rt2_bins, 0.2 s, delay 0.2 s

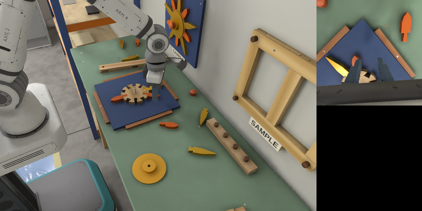R 514 -172 64, -1 0 -100, -65 -76 0, 35. Camera 192 -730 639, 36 61 -70, 86 -51 0

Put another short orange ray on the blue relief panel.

0 124 98 127 128 128 128 174
